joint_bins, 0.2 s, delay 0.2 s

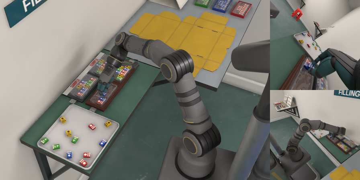R joints 35 29 -2 85 49 85 -129, 471 -134 848, 19 17 -97, 22 95 21, 5, tips 13 27 104, 13 52 105, 6 37 56. Torso joints 373. Base. Camera 72 717 1829, 21 -66 -72, -95 -31 1

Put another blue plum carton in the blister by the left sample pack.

128 128 128 128 128 128 128 0 128 128 128 128 128 128 128 128 128 128 128 128 128
